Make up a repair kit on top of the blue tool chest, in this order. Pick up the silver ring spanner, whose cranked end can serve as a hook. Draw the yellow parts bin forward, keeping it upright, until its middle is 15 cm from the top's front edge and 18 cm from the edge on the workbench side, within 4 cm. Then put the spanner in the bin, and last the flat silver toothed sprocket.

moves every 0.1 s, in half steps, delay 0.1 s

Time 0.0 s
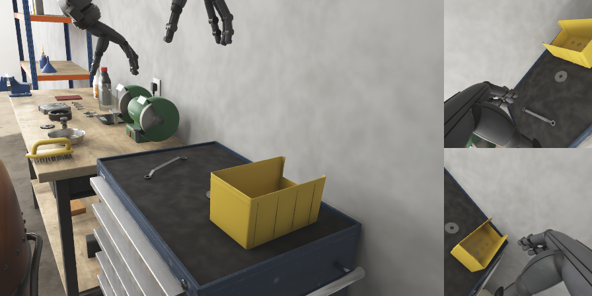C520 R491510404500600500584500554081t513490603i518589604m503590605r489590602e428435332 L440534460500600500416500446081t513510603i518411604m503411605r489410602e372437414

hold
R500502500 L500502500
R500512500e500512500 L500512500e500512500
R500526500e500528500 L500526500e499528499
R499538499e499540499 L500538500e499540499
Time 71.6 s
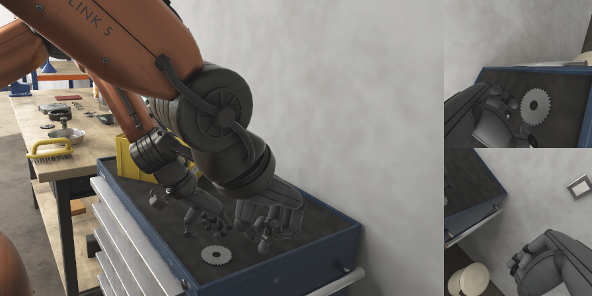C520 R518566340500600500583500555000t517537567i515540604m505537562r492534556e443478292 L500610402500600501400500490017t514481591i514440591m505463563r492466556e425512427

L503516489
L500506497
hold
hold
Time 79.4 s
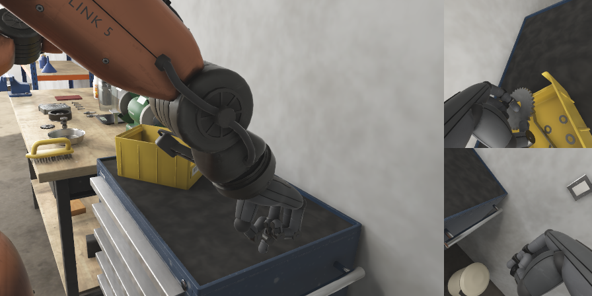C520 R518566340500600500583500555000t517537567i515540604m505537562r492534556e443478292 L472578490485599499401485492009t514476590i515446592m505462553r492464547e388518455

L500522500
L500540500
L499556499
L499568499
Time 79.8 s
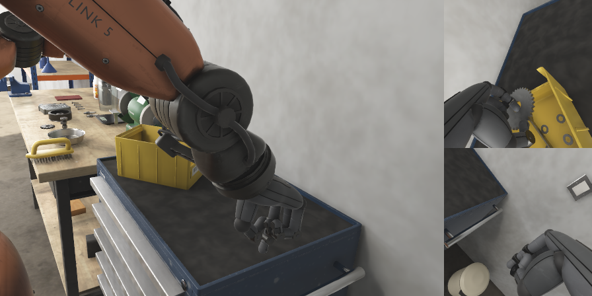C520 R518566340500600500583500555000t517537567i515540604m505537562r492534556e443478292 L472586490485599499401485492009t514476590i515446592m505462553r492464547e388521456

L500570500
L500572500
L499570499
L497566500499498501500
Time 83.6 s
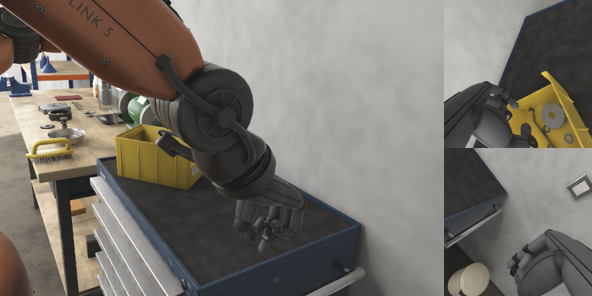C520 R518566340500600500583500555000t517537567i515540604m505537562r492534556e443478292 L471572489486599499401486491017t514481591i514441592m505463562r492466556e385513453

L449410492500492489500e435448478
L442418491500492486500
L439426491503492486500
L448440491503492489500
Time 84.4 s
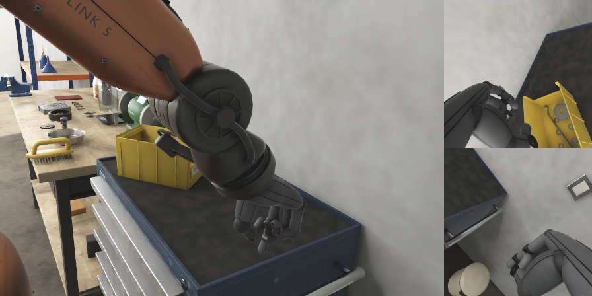C520 R518566340500600500583500555000t517537567i515540604m505537562r492534556e443478292 L453545486500600500402500482017t514481591i514441592m505463562r492466556e364496442

hold
hold
Rt500500502i500502501m500500501 L500500500
Rt499498515i499514504m500500510r500499504
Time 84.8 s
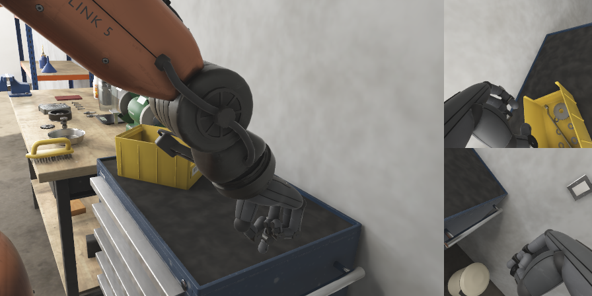C520 R518566340500600500583500555000t517537568i515541605m505537563r492534556e443478293 L453545486500600500402500482017t514481591i514441592m505463562r492466556e364496442

Rt498484532i500530504m499508527r499501521
Rt496464534i502539500m498532539r498523542
Rt496456520i504534496m499550530r498546542
Rt498468505m500544514r499553523
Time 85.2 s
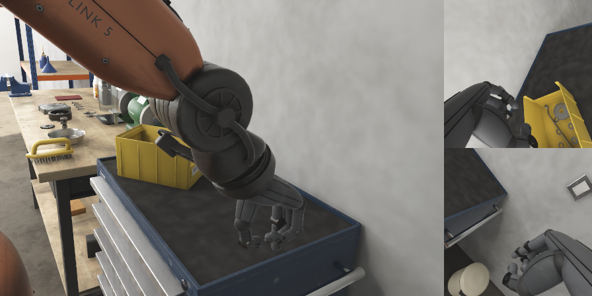C520 R518566340500600500583500555037t514515603i515574608m503554599r491543590e443478292 L453545486500600500402500482017t514481591i514441592m505463562r492466556e364496442

Rt499484498m500522501r500532505
Rt500493498m500509499r500517498
Rm500503500
Rt500498500
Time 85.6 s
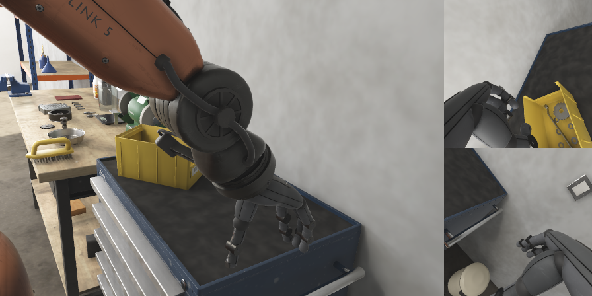C520 R518566340500600500583500555081t513490603i517585606m503588605r490588603e443478292 L453545486500600500402500482017t514481591i514441592m505463562r492466556e364496442

hold
hold
hold
hold
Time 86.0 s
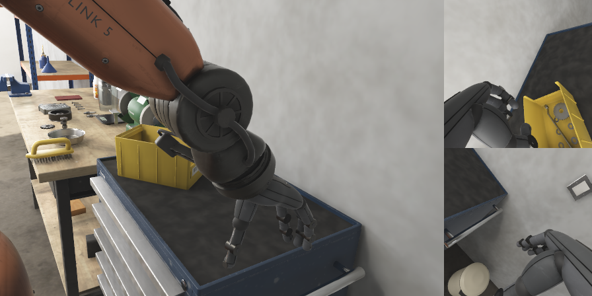C520 R518566340500600500583500555081t513489603i517585605m503589605r490590602e443478292 L453545486500600500402500482017t514481591i514441592m505463562r492466556e364496442

hold
hold
hold
hold
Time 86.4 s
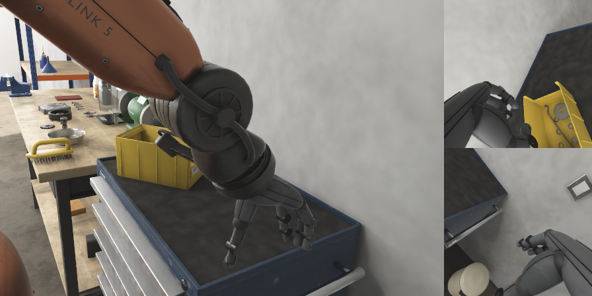C520 R518566340500600500583500555081t513489603i517585605m503589605r490590602e443478292 L453545486500600500402500482017t514481591i514441592m505463562r492466556e364496442

done
